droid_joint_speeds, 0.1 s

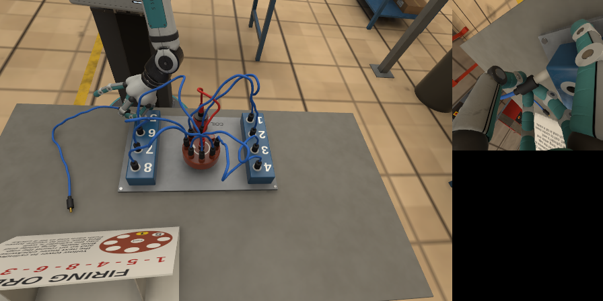R joints -35 45 115 -51 49 64, 471 112 880, 16 -60 -78, 97 26 -1, 17, tips 0 -16 146, 88 -29 145, 8 14 145, -9 14 145, -90 -29 145. Torso joints 755. Base. Camera 1021 380 1537, -54 9 -84, -2 99 12

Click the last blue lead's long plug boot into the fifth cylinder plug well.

[-0.04, -0.01, -0.04, 0.06, 0.04, -0.04, 0.98, 0.000, 0.000, 0.000, 0.000, 0.000, 0.000, 0.000, 0.000, 0.000, 0.000, 0.000, 0.000, 0.000, 0.000, 0.000, 0.000, 0.000, 0.000, 0.00]
